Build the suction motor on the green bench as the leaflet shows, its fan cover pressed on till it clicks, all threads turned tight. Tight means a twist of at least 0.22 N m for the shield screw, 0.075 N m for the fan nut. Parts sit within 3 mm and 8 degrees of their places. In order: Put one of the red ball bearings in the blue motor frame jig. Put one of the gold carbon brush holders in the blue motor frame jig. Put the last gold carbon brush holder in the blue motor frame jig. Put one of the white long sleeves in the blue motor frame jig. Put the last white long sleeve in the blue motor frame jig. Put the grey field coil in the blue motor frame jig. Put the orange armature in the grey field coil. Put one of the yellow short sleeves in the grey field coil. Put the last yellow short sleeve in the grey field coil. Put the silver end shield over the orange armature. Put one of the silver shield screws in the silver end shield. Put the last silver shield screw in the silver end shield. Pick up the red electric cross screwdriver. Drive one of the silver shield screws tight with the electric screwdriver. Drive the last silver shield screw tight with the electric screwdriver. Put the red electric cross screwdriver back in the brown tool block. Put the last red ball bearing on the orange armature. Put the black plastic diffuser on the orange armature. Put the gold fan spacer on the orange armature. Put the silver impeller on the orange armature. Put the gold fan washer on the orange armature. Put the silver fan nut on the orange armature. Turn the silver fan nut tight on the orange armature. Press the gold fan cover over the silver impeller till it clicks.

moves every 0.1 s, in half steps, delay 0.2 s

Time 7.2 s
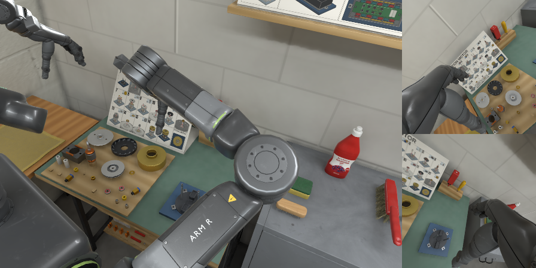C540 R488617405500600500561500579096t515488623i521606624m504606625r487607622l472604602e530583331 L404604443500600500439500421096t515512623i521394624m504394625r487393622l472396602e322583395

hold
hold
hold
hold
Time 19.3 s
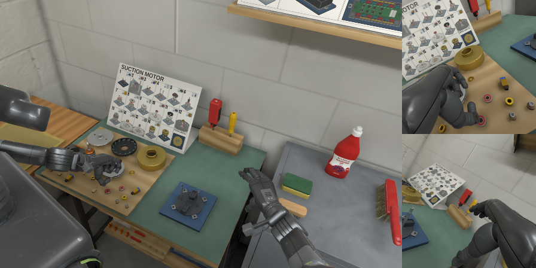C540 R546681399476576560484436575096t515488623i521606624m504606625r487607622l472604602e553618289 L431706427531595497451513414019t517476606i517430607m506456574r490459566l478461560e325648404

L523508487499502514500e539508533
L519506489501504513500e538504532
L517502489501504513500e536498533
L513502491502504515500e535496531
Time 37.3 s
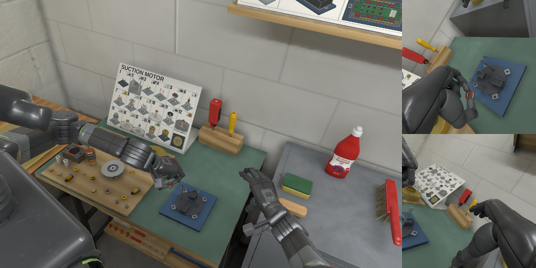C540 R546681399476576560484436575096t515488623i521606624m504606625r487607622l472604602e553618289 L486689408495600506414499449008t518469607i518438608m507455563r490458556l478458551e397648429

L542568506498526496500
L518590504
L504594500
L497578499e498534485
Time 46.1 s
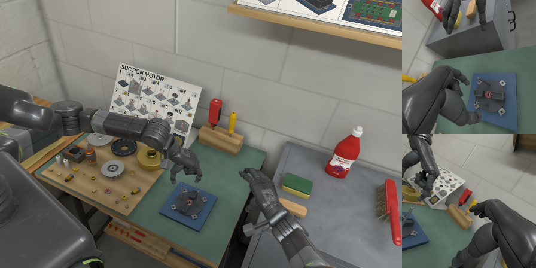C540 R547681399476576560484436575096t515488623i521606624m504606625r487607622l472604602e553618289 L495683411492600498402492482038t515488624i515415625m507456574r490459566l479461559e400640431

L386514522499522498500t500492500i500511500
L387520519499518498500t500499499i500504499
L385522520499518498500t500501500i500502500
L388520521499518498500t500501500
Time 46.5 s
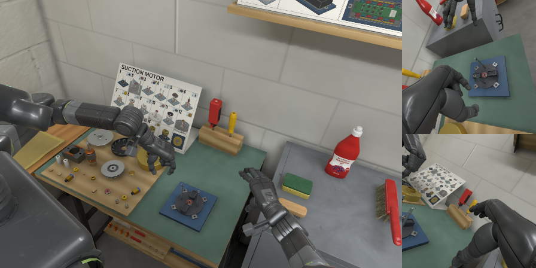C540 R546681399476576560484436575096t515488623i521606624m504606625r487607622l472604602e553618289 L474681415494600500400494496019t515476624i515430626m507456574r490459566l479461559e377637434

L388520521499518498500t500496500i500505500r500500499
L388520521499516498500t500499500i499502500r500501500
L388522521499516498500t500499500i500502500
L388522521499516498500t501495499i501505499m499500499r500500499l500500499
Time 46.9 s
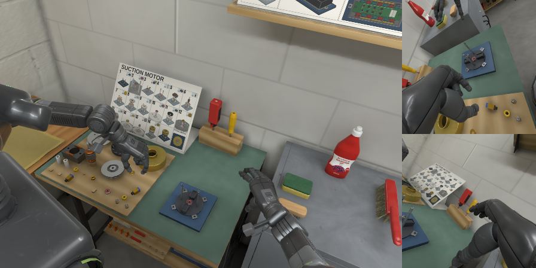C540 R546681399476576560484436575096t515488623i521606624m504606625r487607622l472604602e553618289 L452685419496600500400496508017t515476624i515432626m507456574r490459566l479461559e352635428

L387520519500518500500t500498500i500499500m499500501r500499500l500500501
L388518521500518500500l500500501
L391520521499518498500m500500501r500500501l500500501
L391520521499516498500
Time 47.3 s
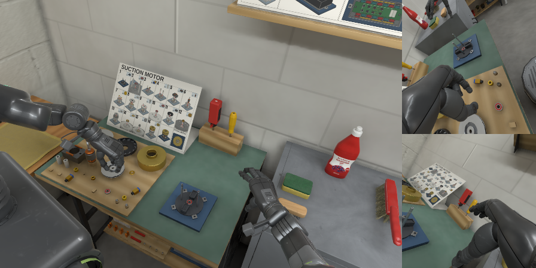C540 R546681399476576560484436575096t515488623i521606624m504606625r487607622l472604602e553618289 L429690424497600500402497520011t515472624i516436625m506456573r490460565l479461559e332628418

L390520520501518497500
L390520520501518497500
L393522520499518498500
L405520518499516498500
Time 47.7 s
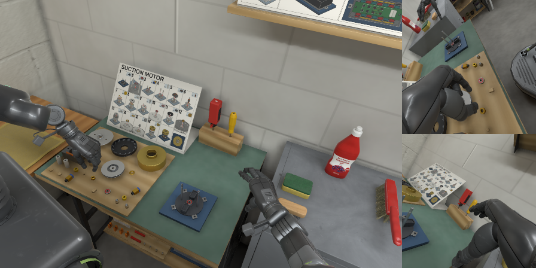C540 R546681399476576560484436575096t515488623i521606624m504606625r487607622l472604602e553618289 L407694428499600500405499531013t515473624i515433625m506456575r490460566l479461560e320619407

L421522514500512500500
L455522509500508500500
L481524503
L497518499
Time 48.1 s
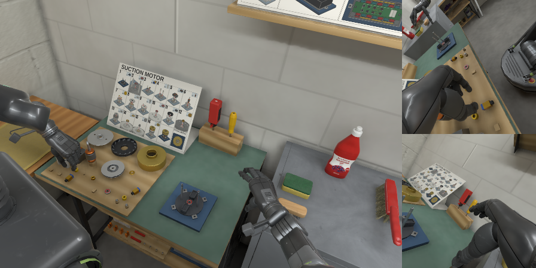C540 R546681399476576560484436575096t515488623i521606624m504606625r487607622l472604602e553618289 L388698432501600500409500540013t515473624i515433625m506456575r490460566l479461560e316614401

hold
hold
hold
hold
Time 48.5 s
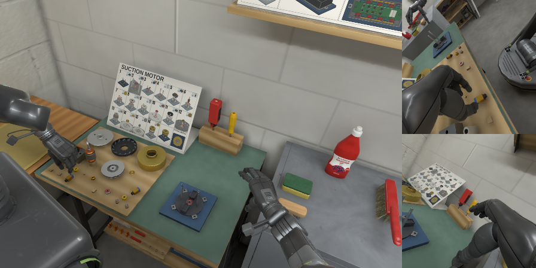C540 R546681399476576560484436575096t515488623i521606624m504606625r487607622l472604602e553618289 L385702432500600500409501542013t515473624i515433625m506456575r490460566l479461560e316614401

hold
hold
L504498500
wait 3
L503508496
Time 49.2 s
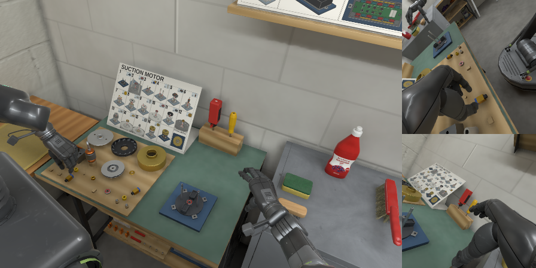C540 R546681399476576560484436575096t515488623i521606624m504606625r487607622l472604602e553618289 L386702432500600500409500542013t515473624i515433625m506456575r490460566l479461560e316615402

L503520494
L505534493
L503540496500502500500
L503538496
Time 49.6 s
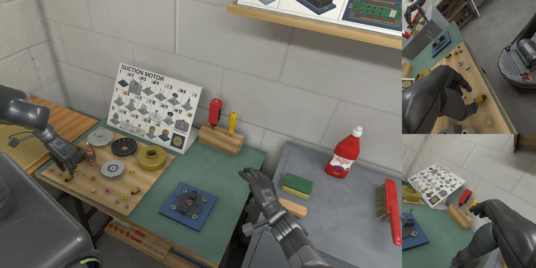C540 R546681399476576560484436575096t515488623i521606624m504606625r487607622l472604602e553618289 L386705431500600500409500542013t515473624i515433625m506456575r490460566l479461560e317615402

L501528497
hold
L500504500
hold
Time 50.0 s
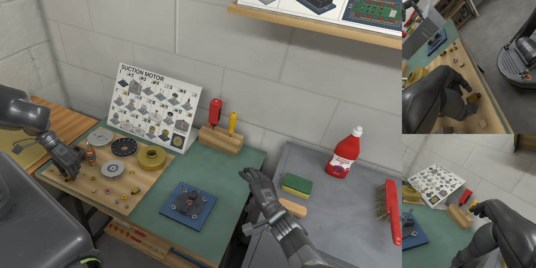C540 R546681399476576560484436575096t515488623i521606624m504606625r487607622l472604602e553618289 L386712431500600500410501543013t515473624i515433625m506456575r490460566l479461560e319618405

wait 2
Lt500495500i500505500
hold
Li500505500
Lt500496500i500506500
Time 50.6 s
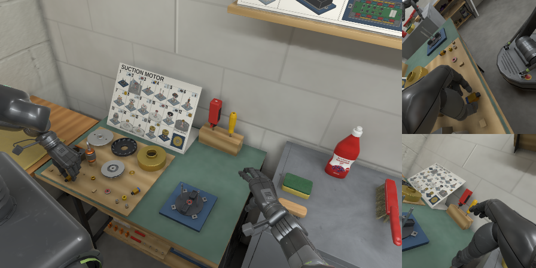C540 R546681399476576560484436575096t515488623i521606624m504606625r487607622l472604602e553618289 L386712431500600500410500543010t515471624i515435626m506456574r490460566l479461560e319619405

Li501505500
Lt500497500i501506500
Lt500499500i500503499
Lt501494498i501507497m500500498r500500498l500500498
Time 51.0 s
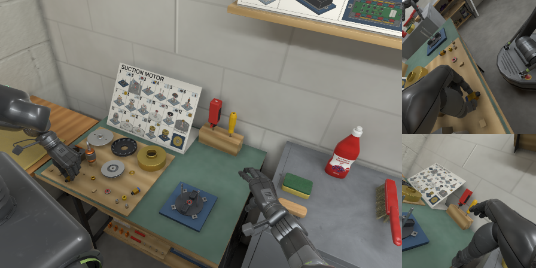C540 R546681399476576560484436575096t515488623i521606624m504606625r487607622l472604602e553618289 L386712431500600500410500543004t515467624i516441626m506456574r490460566l479461560e319619405

Lt501490497i502510496m500500497r500500497l501500497
Lt501488496i502510496m500500497
Li501510497m500500497r500500497l501499497
Lm500500497r500500497
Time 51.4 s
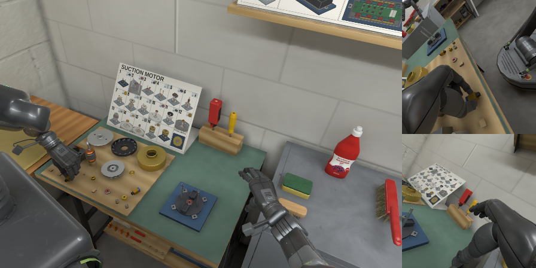C540 R546681399476576560484436575096t515488623i521606624m504606625r487607622l472604602e553618289 L386712431500600500410500543003t515467624i516442625m506456572r490460564l479461558e319619405

Lm500500497l501500498
Li502511496m500500497r500500497l500500498
hold
L501496497m500500497r500500497l500500498
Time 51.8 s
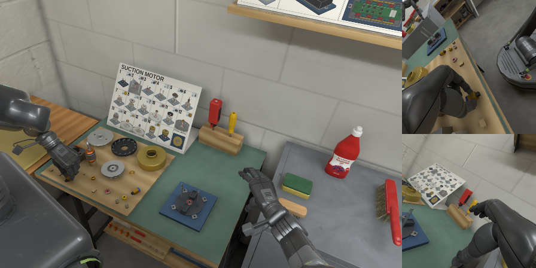C540 R546681399476576560484436575096t515488623i521606624m504606625r487607622l472604602e553618289 L386712431500600500410500543002t515466624i516442626m506456569r490460561l479460555e319619405

L502486499
L506474499m500500497r499499498l500499498
L532464496
L563460490m500500497
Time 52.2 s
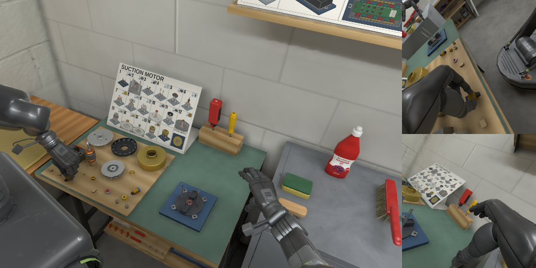C540 R546681399476576560484436575096t515488623i521606624m504606625r487607622l472604602e553618289 L387711431500600500410501543002t515466624i516442625m506456566r491460558l479460553e319618405

L593464485t502489497m500499498r500499499l500499499
L606468485
L613470486
L613470486r500498499e552536549
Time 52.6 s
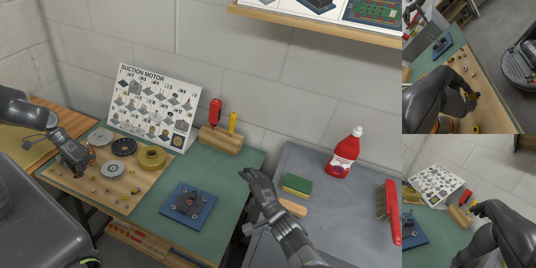C540 R546681399476576560484436575096t515488623i521606624m504606625r487607622l472604602e553618289 L400704429500600500410500543003t515466624i516442625m506455563r490459557l478459551e320620407

L615470485
L613470486
L611470482
L610470485
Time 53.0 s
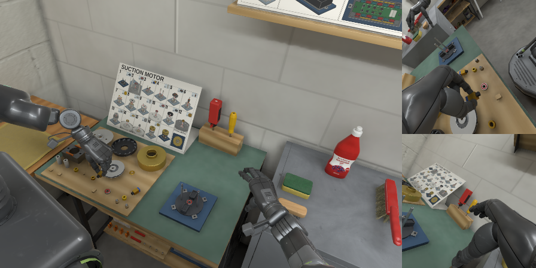C540 R546681399476576560484436575096t515488623i521606624m504606625r487607622l472604602e553618289 L422698427500600500410500543003t516466624i516442625m506455563r490457556l478459551e330627416

L610470485
L610472485
L612470484
L610470485
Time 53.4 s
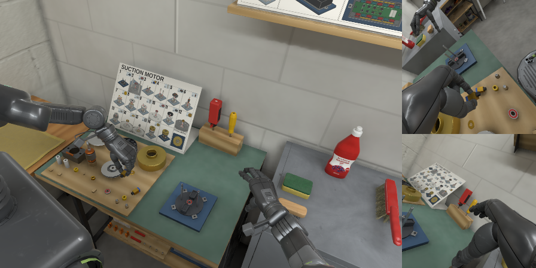C540 R546681399476576560484436575096t515488623i521606624m504606625r487607622l472604602e553618289 L445693424500600499410500543003t516466624i516442625m506455563r490457556l478459551e346634426

L611470482e609504527
L609470483e607496521
L610468485e611494514
L608472484e609496506
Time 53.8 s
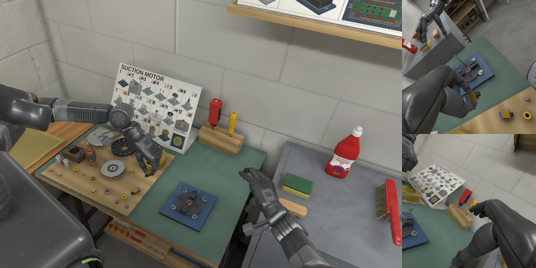C540 R546681399476576560484436575096t515488623i521606624m504606625r487607622l472604602e553618289 L468688421500600499410500543003t516466624i516442625m506455563r490457556l478459551e367637432

L608482484e611498498
L608494484
L600524486
L583556489
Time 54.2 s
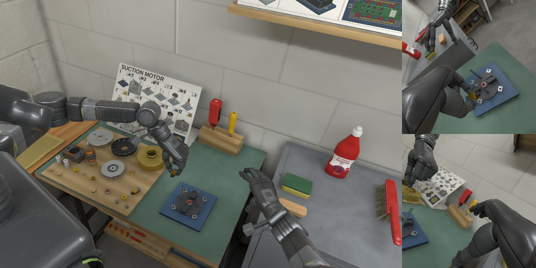C540 R546681399476576560484436575096t515488623i521606624m504606625r487607622l472604602e553618289 L490683418500600499410500543003t516466624i516442625m506455563r490457556l478459551e389636434

L552580492
L523584496
L504568500
L498544501
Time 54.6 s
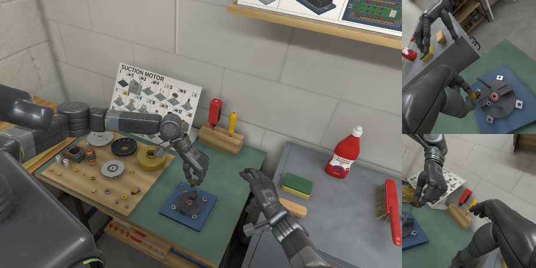C540 R547681399476576560484436575096t515488623i521606624m504606625r487607622l472604602e553618289 L505695416499600499410500543003t516466624i516442625m506455563r490457556l478459551e407641429

L497520499
hold
hold
hold
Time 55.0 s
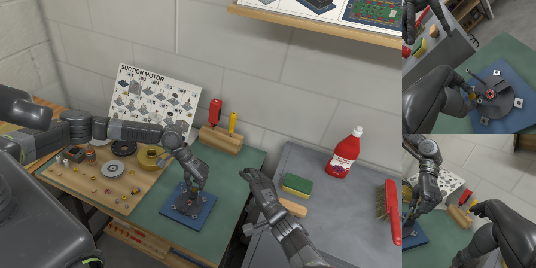C540 R546681399476576560484436575096t515488623i521606624m504606625r487607622l472604602e553618289 L506703416500600500410500543003t516466624i516442625m506455563r490457556l478459551e408646427

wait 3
L496498500
hold
L496496500
Le501492502
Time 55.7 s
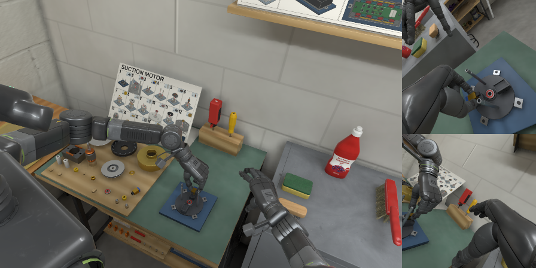C540 R546681399476576560484436575096t515488623i521606624m504606625r487607622l472604602e553618289 L506703416500600500410500543003t516466624i516442625m506455563r490457556l478459551e408647427

hold
L497498499
hold
L495504498502498499500
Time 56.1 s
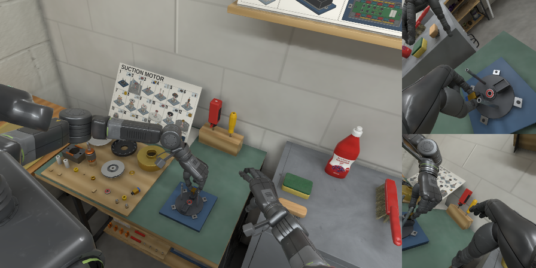C540 R546681399476576560484436575096t515488623i521606624m504606625r487607622l472604602e553618289 L505703416500600500410500543003t516466624i516442625m506455563r490457556l478459551e408646428

L495508498501496497500
L495512498
L497512499
L498512501
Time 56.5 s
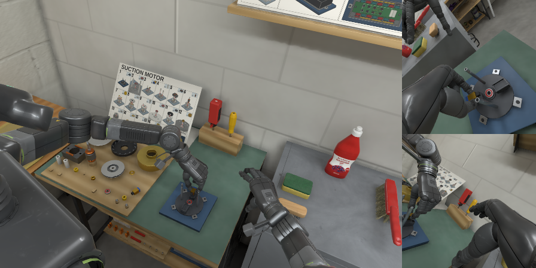C540 R547681399476576560484436575096t515488623i521606624m504606625r487607622l472604602e553618289 L505704416501600500409501542003t516466624i516442625m506455563r490457556l478459551e407646428

L499510498
L497506499
hold
hold
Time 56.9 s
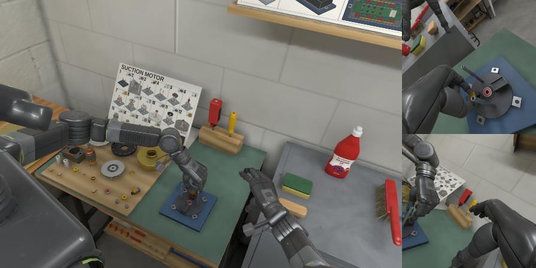C540 R546681399476576560484436575096t515488623i521606624m504606625r487607622l472604602e553618289 L505707416501600500409501541003t516466624i516442625m506455563r490457556l478459551e407648427

Lt501494499i501505499
Lt500501500i500501500
Li500499500
Lt500501500i500498500
Lt500502500i500498500
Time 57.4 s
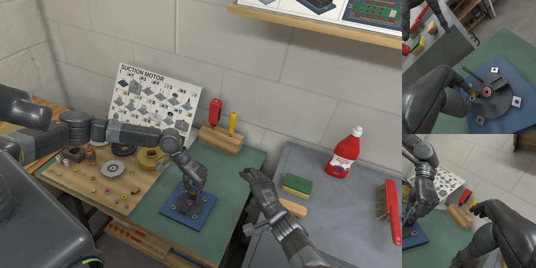C540 R546681399476576560484436575096t515488623i521606624m504606625r487607622l472604602e553618289 L505707416501600500409501541004t516467624i516442626m506455563r490457556l478459551e407648427

Lt500503500i499497500
Li499496500
Lt500501500
hold
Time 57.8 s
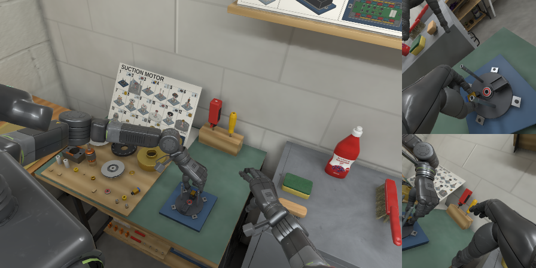C540 R546681399476576560484436575096t515488623i521606624m504606625r487607622l472604602e553618289 L505707416501600500409501541007t515469624i516440625m506455563r490457556l478459551e407648427

Lm500500502r500501501l500501501
Li500499500m500499504r500501502l501502503
Lm500501505r500502506l501502505
Lm500502507r500501504
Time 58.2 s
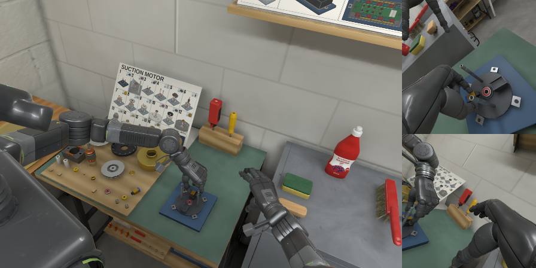C540 R546681399476576560484436575096t515488623i521606624m504606625r487607622l472604602e553618289 L505707416501600500409501541010t515471624i515436626m506455564r490457556l478459551e407648427

Lm500501505r500501507
Lm500499504r500501505l500500502
L497496499t500503500i500498500m500500502r500501503
L497486499m500500502r500500502l500500502
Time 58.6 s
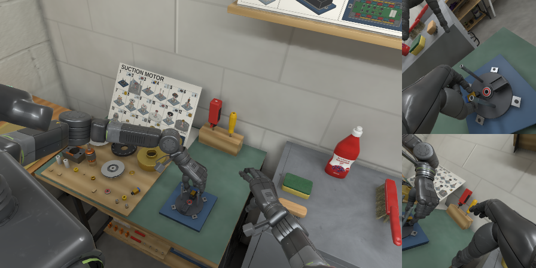C540 R546681399476576560484436575096t515488623i521606624m504606625r487607622l472604602e553618289 L505707416501600500409501541010t515471624i515436626m506456571r490459563l479461556e407648427

L496472500l500500502
L491454505502498499500m500500502
L482444510503490501500
L477456513505470502500
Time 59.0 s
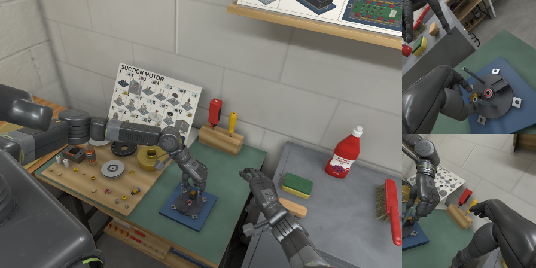C540 R547681399476576560484436575096t515488623i521606624m504606625r487607622l472604602e553618289 L505704416501600500409501541014t515473624i516434626m507456573r490459566l478461559e406647427

L476476511509448504500
L473494513512436505500
L468498517514432504500
L465500519513432502500
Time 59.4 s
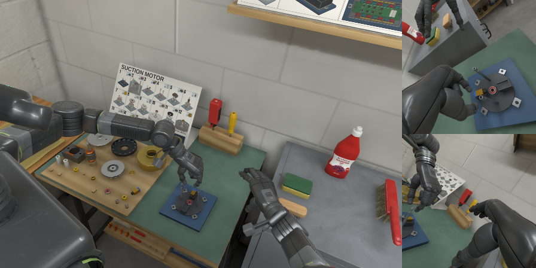C540 R546681399476576560484436575096t515488623i521606624m504606625r487607622l472604602e553618289 L501697419499600505402498518014t515473624i516434626m507456574r490459566l478461559e401642431

L463500520513434502500
L463500520514434504500e505506497
L463500520514434504500e516504496
L464500518514432504500
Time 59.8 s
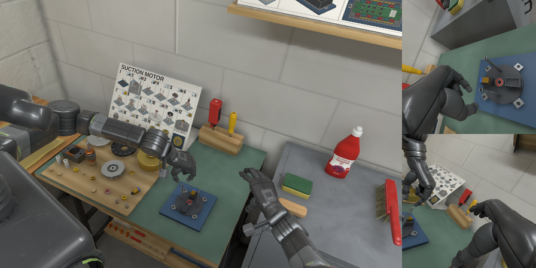C540 R546681399476576560484436575096t515488623i521606624m504606625r487607622l472604602e553618289 L494697423493599512404496472014t515473624i516434626m507456574r490459566l478461559e398642431

L463500516512432505500
L460500511513432507500
L458500507511432508500
L456500504508432510500e537512484
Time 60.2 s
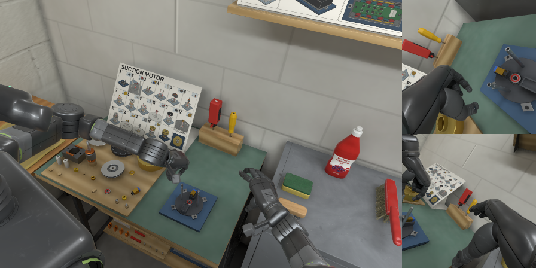C540 R546681399476576560484436575096t515488623i521606624m504606625r487607622l472604602e553618289 L487697427484598515427498432014t515473624i516434626m507456574r490459566l478461559e401643430

L453502501502432512500e537510484
L451502495497434515500e536502487
L448504492496434518500e535488492
L449500490498434517500e535460501
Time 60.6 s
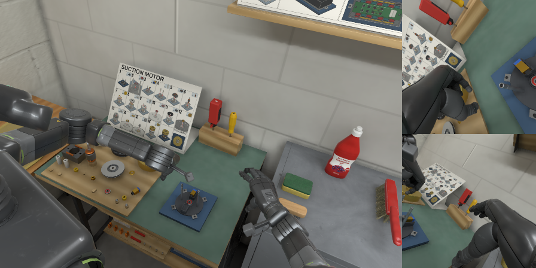C540 R547681399476576560484436575096t515488623i521606624m504606625r487607622l472604602e553618289 L478698427472596509466499406014t515473624i516433626m507456574r490459566l478461559e407646427

L445500487497434515500e533436507
L445500487497432515500e533424507
L443500488497432515500e525432504
L443500488497432515500e517450502
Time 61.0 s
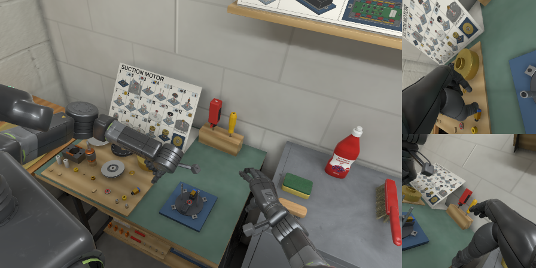C540 R547681399476576560484436575096t515488623i521606624m504606625r487607622l472604602e553618289 L467698425463592492511496401014t515473624i516433626m507456574r490459566l478461559e413640427

L443500488496434514500e506464503
L446502489496436514500e502476504
L453506489495442512500e496488505
L470514491496462509500e498498501
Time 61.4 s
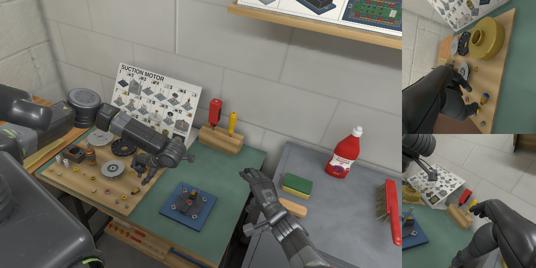C540 R547681399476576560484436575096t515488623i521606624m504606625r487607622l472604602e553618289 L456699422462589474554498416014t515473624i516433626m507456574r490459566l478461559e416629428

L484520495e505500497
L496514497e509496495
L497506499e510490497
Le506486499
